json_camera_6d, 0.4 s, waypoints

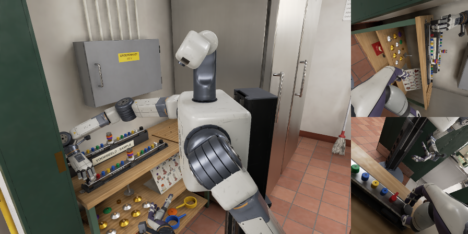R -421 301 1018, 4 94 33, 82 16 -55, 28, tips 15 25 125, 24 68 126, 6 68 125, -10 40 66, -21 39 60. L -57 342 850, 21 -57 79, 64 -53 -56, 96, tips 15 12 123, 21 -106 124, 4 -106 125, -13 -107 122, -28 -104 102. Base. Camera 662, -4 -94 -34
{"right": {"position": [-0.421, 0.301, 1.018], "rotation": [0.567, -0.298, 0.768, 0.823, 0.157, -0.546], "gripper": 0.028, "thumb": [0.015, 0.025, 0.125], "index": [0.024, 0.068, 0.126], "middle": [0.006, 0.068, 0.125], "ring": [-0.010, 0.040, 0.066], "little": [-0.021, 0.039, 0.060]}, "left": {"position": [-0.057, 0.342, 0.850], "rotation": [-0.741, -0.624, -0.248, 0.637, -0.534, -0.556], "gripper": 0.096, "thumb": [0.015, 0.012, 0.123], "index": [0.021, -0.106, 0.124], "middle": [0.004, -0.106, 0.125], "ring": [-0.013, -0.107, 0.122], "little": [-0.028, -0.104, 0.102]}, "base": [0.000, 0.000, 0.000]}

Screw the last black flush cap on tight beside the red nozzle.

{"right": {"position": [-0.422, 0.301, 1.019], "rotation": [0.571, -0.302, 0.763, 0.820, 0.161, -0.550], "gripper": 0.026, "thumb": [0.015, 0.028, 0.125], "index": [0.024, 0.065, 0.126], "middle": [0.006, 0.066, 0.125], "ring": [-0.010, 0.040, 0.066], "little": [-0.021, 0.039, 0.060]}, "left": {"position": [-0.057, 0.342, 0.850], "rotation": [-0.741, -0.624, -0.248, 0.636, -0.535, -0.556], "gripper": 0.096, "thumb": [0.015, 0.012, 0.123], "index": [0.021, -0.106, 0.124], "middle": [0.004, -0.106, 0.125], "ring": [-0.013, -0.107, 0.122], "little": [-0.028, -0.104, 0.102]}, "base": [0.000, 0.000, 0.000]}
